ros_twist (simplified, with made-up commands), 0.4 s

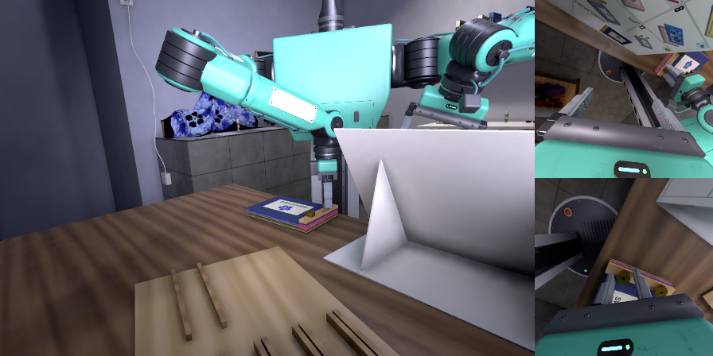R 248 -2 53, 1 1 -100, 100 8 1, 34. L 343 218 206, -40 -23 -89, -20 -92 33, 110. Base. Camera 1034 52 312, -94 -27 -23, -26 96 -7

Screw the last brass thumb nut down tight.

right_twist: {linear: {x: -0.001, y: -0.001, z: -0.001}, angular: {x: -0.01, y: -0.02, z: 1.52}}
right_gripper: {position: 0.034}
left_twist: {linear: {x: 0.000, y: 0.000, z: 0.000}, angular: {x: 0.00, y: 0.00, z: 0.00}}
left_gripper: {position: 0.110}
cmd_vel: {linear: {x: 0.000, y: 0.000}, angular: {z: 0.000}}
